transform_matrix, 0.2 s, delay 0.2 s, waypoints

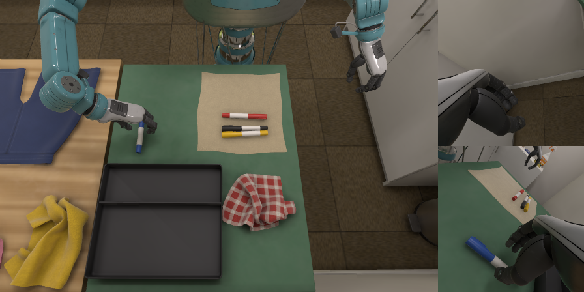R 464 -307 41, 0 0 -100, 2 100 0, 41, tips 15 19 124, 21 75 126, 4 75 125. L 339 330 66, 2 -3 -100, -82 -58 0, 25, tips 15 -27 125, 22 -66 125, 5 -67 126. Base. Camera 795 -90 699, -38 1 -93, 2 100 1
right matrix: -1.000 0.018 -0.004 0.464 0.018 1.000 0.000 -0.307 0.004 0.000 -1.000 0.041; gripper: 0.041; thumb: 0.015 0.019 0.124; index: 0.021 0.075 0.126; middle: 0.004 0.075 0.125
left matrix: 0.576 -0.817 0.018 0.339 -0.817 -0.577 -0.027 0.330 0.032 0.001 -0.999 0.066; gripper: 0.025; thumb: 0.015 -0.027 0.125; index: 0.022 -0.066 0.125; middle: 0.005 -0.067 0.126
base: 0.000 0.000 0.000

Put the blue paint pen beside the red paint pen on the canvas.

right matrix: -0.999 0.041 -0.003 0.462 0.041 0.999 0.002 -0.309 0.003 0.001 -1.000 0.017; gripper: 0.031; thumb: 0.015 0.023 0.124; index: 0.021 0.070 0.126; middle: 0.004 0.071 0.125
left matrix: 0.582 -0.813 0.021 0.339 -0.812 -0.583 -0.026 0.330 0.033 -0.002 -0.999 0.066; index: 0.021 -0.066 0.125
